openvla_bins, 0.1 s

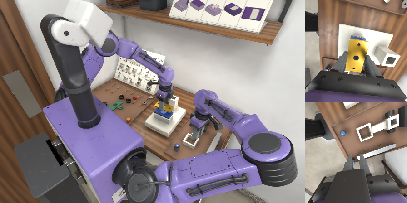R 211 153 813, 0 77 64, 72 -45 53, 22. L 67 22 999, 0 76 65, 55 -54 63, 51. Base. Camera 812, 0 -77 -64

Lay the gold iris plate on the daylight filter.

128 128 128 128 128 128 60 128 129 129 128 128 128 112 128 128 128
